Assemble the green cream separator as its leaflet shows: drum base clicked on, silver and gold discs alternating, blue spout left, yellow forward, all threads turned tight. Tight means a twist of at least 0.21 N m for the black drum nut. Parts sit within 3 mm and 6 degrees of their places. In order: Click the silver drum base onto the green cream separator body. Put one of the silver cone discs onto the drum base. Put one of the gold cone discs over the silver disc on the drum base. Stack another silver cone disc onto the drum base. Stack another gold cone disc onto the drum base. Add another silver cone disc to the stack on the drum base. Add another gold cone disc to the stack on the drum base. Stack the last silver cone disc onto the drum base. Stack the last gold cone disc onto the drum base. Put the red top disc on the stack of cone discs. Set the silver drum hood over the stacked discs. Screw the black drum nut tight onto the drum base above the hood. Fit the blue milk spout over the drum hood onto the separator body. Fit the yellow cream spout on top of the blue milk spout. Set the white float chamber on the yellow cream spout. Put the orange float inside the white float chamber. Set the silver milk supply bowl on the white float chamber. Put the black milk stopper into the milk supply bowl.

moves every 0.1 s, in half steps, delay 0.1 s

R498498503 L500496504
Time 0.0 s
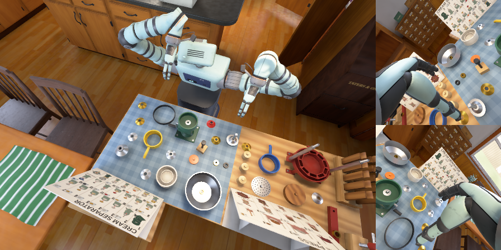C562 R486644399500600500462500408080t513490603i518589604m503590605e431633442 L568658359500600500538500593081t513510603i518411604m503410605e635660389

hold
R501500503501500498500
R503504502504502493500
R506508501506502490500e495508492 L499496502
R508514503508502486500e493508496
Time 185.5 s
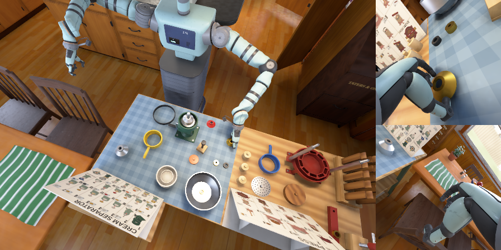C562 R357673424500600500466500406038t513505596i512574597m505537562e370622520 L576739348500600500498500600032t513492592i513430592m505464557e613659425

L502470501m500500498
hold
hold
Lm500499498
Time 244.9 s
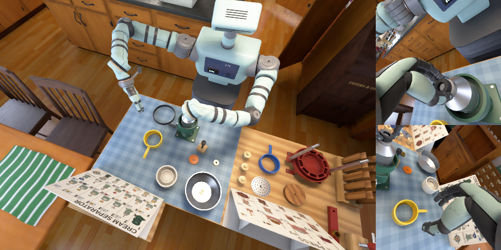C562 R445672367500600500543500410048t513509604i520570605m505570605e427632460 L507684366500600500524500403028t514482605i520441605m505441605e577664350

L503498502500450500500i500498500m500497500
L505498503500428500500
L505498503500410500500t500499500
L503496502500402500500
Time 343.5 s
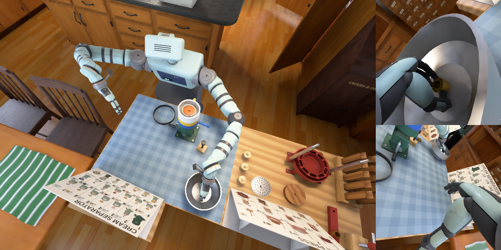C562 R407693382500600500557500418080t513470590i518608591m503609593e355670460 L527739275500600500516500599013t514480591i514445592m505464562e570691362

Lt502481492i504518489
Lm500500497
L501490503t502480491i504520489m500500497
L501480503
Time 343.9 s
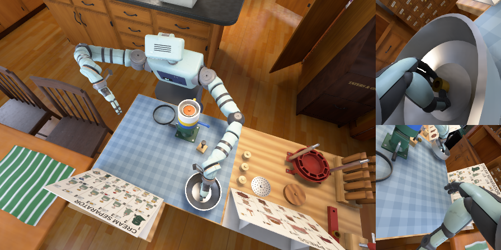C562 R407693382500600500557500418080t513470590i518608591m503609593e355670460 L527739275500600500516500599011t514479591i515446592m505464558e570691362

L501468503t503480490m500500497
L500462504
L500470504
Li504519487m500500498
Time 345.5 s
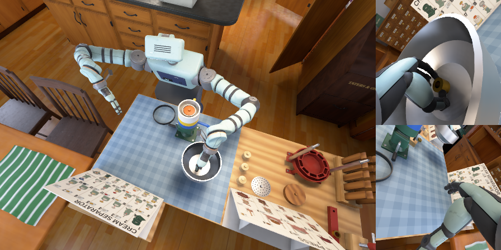C562 R407693382500600500558500418080t513470590i518608591m503609593e355670460 L521699304500600499546501589011t513478592i516446593m505462553e585674373

L484420575502524501500
L484420575500522500500
L485418573500522500500
L484418575503522499500
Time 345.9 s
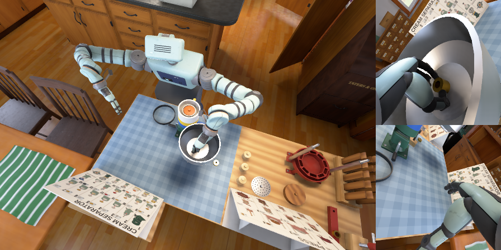C562 R407693382500600500558500418080t513470590i518608591m503609593e355670460 L517683320500600499560501580011t513478592i516446593m505462553e588668377

L485422578503522499500
L483426579500524500500
L482438585500524500500
L482454593500522500500
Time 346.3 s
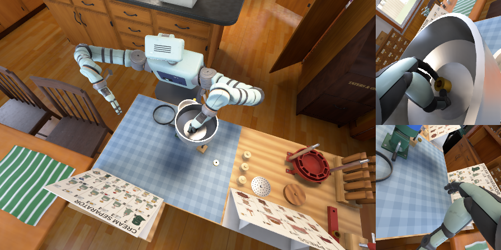C562 R407693382500600500558500418080t513470590i518608591m503609593e355670460 L514668337500600499573500568011t515478592i516447592m505462553e588663379

L481470599502522501500
L480480600502522501500e504486512
L482488590501518498500e504488509
L486498571501516498500e503492507
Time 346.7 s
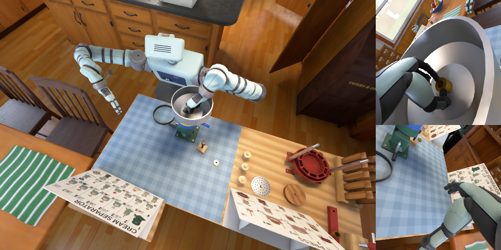C562 R407693382500600500558500418080t513470590i518608591m503609593e355670460 L510663357500600499583501556011t515478592i515446592m505462553e589660382

L490512546
L495520523502504501500
L498514511
hold
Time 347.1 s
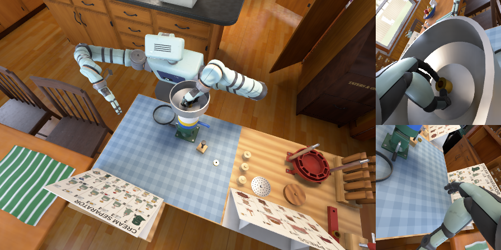C562 R407693382500600500558500418080t513470590i518608591m503609593e355670460 L508666365501600499586500551011t515478592i515446592m505462553e591659385

hold
hold
L503496499501500503500
L504498498501500506500
L503502499
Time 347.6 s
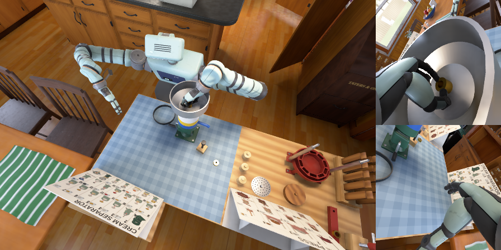C562 R407693382500600500558500418080t513470590i518608591m503609593e355670460 L508667365500600499586500551011t515478592i515446592m505462553e591660385

L500504500
L499504502
L501504503
L501504503
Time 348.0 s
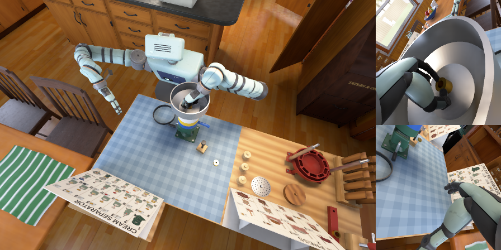C562 R407693382500600500557500418080t513470590i518608591m503609593e355670460 L508668365498600500586502551011t515478592i515446592m505462553e593660386

L501506503
L501506503
L501502503
L501498503t503480488i503519488
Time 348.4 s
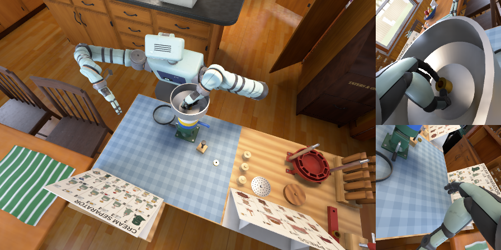C562 R407693382500600500557500418080t513470590i518608591m503609593e355670460 L508671365498600500586502551011t515478592i515446592m505462553e593661387

hold
hold
Lt501489495i501511495
L502494504t499500500i500501500
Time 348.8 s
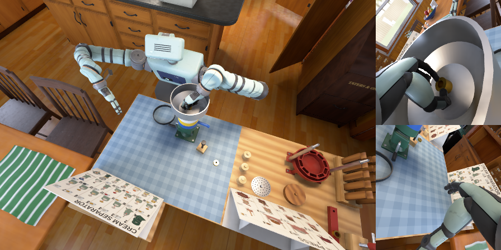C562 R407693382500600500557500418080t513470590i518608591m503609593e355670460 L508671365498600500586502551011t515478592i515446592m505462553e593661387

L502492504t500501500i500499500
L503488502t500502500i501498500
L502482504t499503499i500498499
L501476503t499503499i500498499
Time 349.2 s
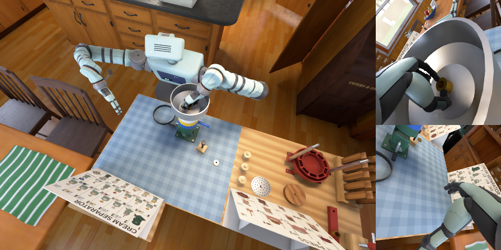C562 R407693382500600500557500418080t513470590i518608591m503609593e355670460 L508670365498600500586502551013t515479592i515444593m505462553e593661387

L501466503t499508500i499491499m500501503
L501454503t499505499i499492499m500501506
L501442503m500502506
L501434503i499498500m500500505
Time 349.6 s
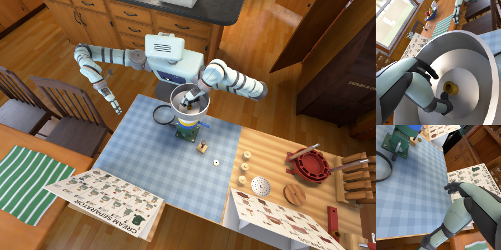C562 R407693382500600500557500418080t513470590i518608591m503609593e355670460 L508663365498600500586502551022t514485591i515438592m505463555e591659385

L501432503m500500504
L501438503m500499503
L501462503
hold
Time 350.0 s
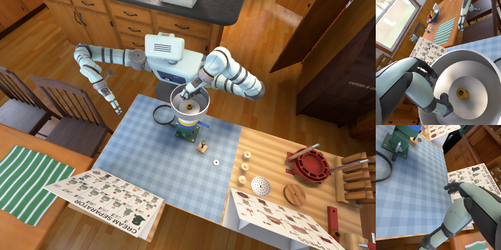C562 R407693382500600500557500418080t513470590i518608591m503609593e355670460 L508649365498600500586501551023t514486590i514436592m505464561e584654381

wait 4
L502498501
hold
hold
hold
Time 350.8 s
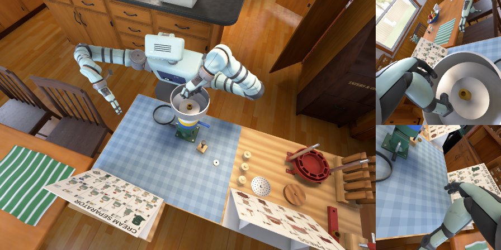C562 R407693382500600500557500418080t513470590i518608591m503609593e355670460 L508648365498600500586502551024t514486590i514436592m505463562e584653381

R501498503 L501498503
R501500503 Le504496505
R500500500e501492498 L502498501e509490508
Re502484501 Le513486510
Re502478504 L501500503e515482514
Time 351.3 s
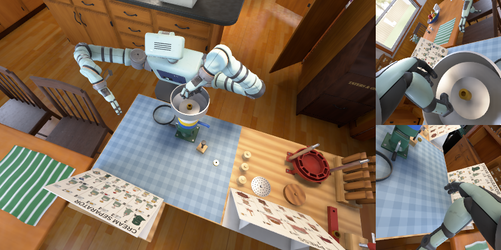C562 R406693382500600500557500418080t513470590i518608591m503609593e355669460 L508648365498600500586502551024t514486590i514436592m505463562e585652382

Re502476504 Le517478515
Re504474505 Le517472518
Re504470505 Le518468521
R501502503e503474502 Le516470520
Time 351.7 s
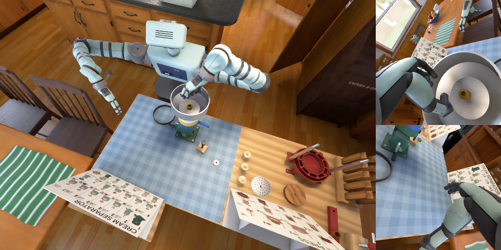C562 R407693382500600500558500418080t513470590i518608591m503609593e356663463 L508648365498600500586502551024t514486590i514436592m505463562e589646386

Re503476502 Le515470517
Re504474500 L502498501e514466518
Re506472501 Le514464518
R501496503e506474501 L501498503e513464517
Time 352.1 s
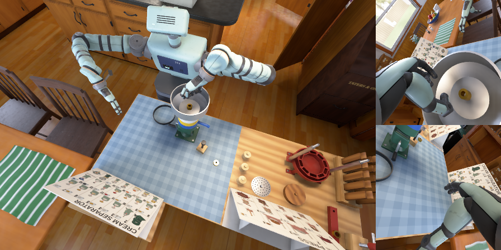C562 R407693382500600500558500418080t513470590i518608591m503609593e357657464 L508648365498600500586502551024t514486590i514436592m505463562e593639391

Re506474501 Le511464516
R502498501e506480499 L502496501e507470511
R502498501e506486499 Le505478508
R502496501e503490499 Le504482505
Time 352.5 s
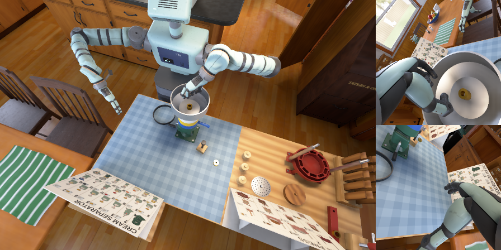C562 R407693383500600500558500418080t513470590i518608591m503609593e358651465 L508648365498600500586501551024t514486590i514436592m505463562e595631395

Re502492501 L501496503
R501494503
hold
hold
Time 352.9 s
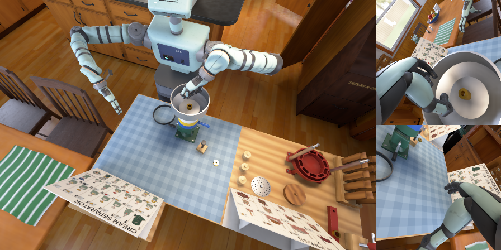C562 R407693383500600500558500418080t513470590i518608591m503609593e358649465 L508648365498600500586502551024t514486590i514436592m505463562e596628396

hold
hold
hold
R501496503 Lt500500501i500499501m500500501
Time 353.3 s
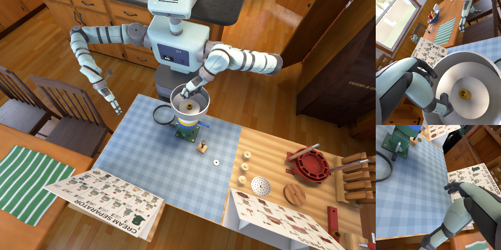C562 R407693382500600500558500418080t513470590i518608591m503609593e358649466 L508648365498600500586502551024t514486590i514436592m505463562e596629396

Lt500503507i500494508m499499510
Lt501512513i502485513m499489529
Lt501520512i505479511m499463540
Lt500520507i504485505m501451532
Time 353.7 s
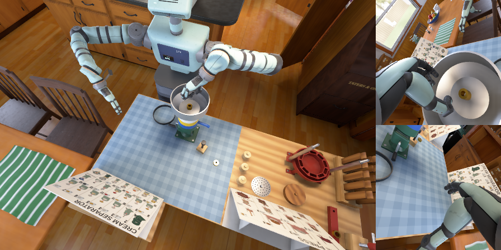C562 R407693382500600500558500418080t513470590i518608591m503609593e358649466 L508648365498600500586502551038t514493600i514424603m504460582e596628396

Lt499514501i503494500m501459515
Lt498507499i503497499m501476502
hold
hold
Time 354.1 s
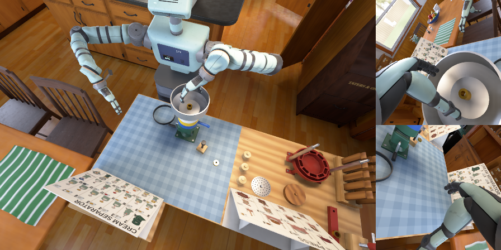C562 R407693382500600500558500418080t513470590i518608591m503609593e358649466 L508648365498600500586502551081t513510603i519412605m505413606e596628396

L519484477500504500500t500494501i501509501m500507500
L539476449500506500500t500488501i500515501m500512500
L555482431500508500500t500488501i500514501m500512500
L562496421498510499500t500488500i500511500m500512500
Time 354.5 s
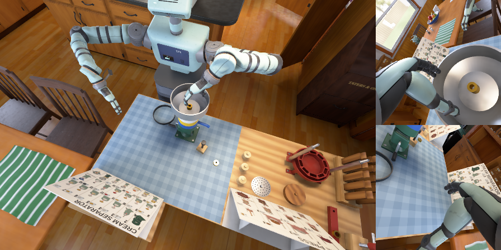C562 R407693383500600500558500418080t513470590i518608591m503609593e358649466 L514645358498600500588501548069t513502605i520422605m505419605e597629397

L563514419498512499500t500488500i500511500m500512500
L558534426499512497500t500489500i500504500m500511500
L543562447499510497500t500495500i500505500m500505500
L525586468498510499500t500496500m500503500
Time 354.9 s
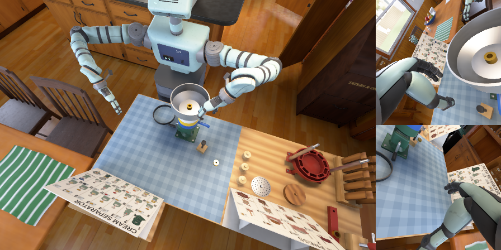C562 R407693382500600500558500418080t513470590i518608591m503609593e358649466 L527651340499600501592501540044t513489605i520432606m505433605e597633396

L513598487498508499500t500493499i500505499m500503499
L504602498t500499500i500501500m500501500
L501604503t500494499i500503499m500504499
L501604503t500502500i500499500m500499500e504522498
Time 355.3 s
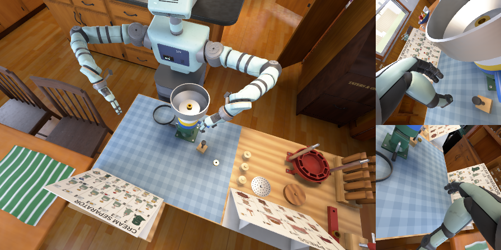C562 R407693382500600500558500418080t513470590i518608591m503609593e358649466 L529673337500600500593500536037t513485604i520436605m505435605e600638397

L499602502m500499500e504520498
L499602502
L501596503
L501584503
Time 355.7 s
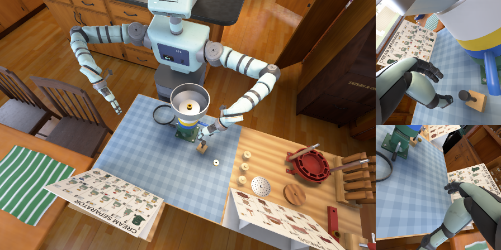C562 R407693382500600500558500418080t513470590i518608591m503609593e358649466 L529697337500600500593500536038t513486604i520435605m505435605e601643396

L501548503
hold
L498498503
hold
